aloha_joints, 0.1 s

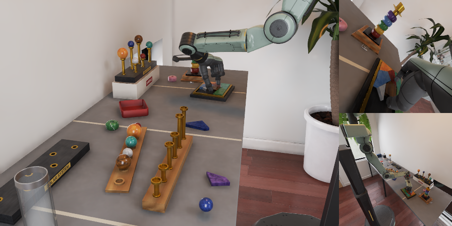R joints 18 17 66 -46 -103 92, 439 -279 41, -31 -5 -95, -42 -89 18, 34, tips 18 18 148, 20 89 150, 8 54 76, -13 52 68. Torso joints 835. Base. Camera 431 1057 452, 14 -91 -38, -99 -16 0
[0.312, 0.300, 1.144, -0.796, -1.791, 1.599, 0.30, 0.018, 0.018, 0.148, 0.020, 0.089, 0.150, 0.008, 0.054, 0.076, -0.013, 0.052, 0.068, 0.835, 0.000, 0.000, 0.000]

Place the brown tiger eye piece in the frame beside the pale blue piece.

[0.310, 0.299, 1.145, -0.798, -1.794, 1.600, 0.29, 0.019, 0.019, 0.149, 0.020, 0.089, 0.150, 0.008, 0.053, 0.076, -0.013, 0.052, 0.068, 0.835, 0.000, 0.000, 0.000]
